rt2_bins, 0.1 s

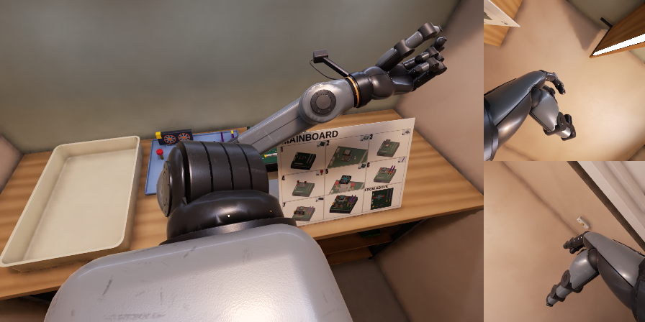R 513 -296 504, 79 61 -4, 61 -79 8, 96, tips 17 -13 122, 29 106 123, 6 107 125, -18 107 121. L 471 403 534, 54 -21 81, -84 -22 50, 28, tips 17 -15 108, 27 -77 109, 6 -44 75, -13 -40 67. Head 79 49. Camera 65 76 677, 13 64 -75, 98 -19 0

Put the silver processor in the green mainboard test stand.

0 128 128 128 128 128 128 0 128 128 128 128 128 128 128 128 128 128 128 128 123 149 128 87 122 122 179 128 128 128 128 128 128 128 128 128 128 128 128 128 128
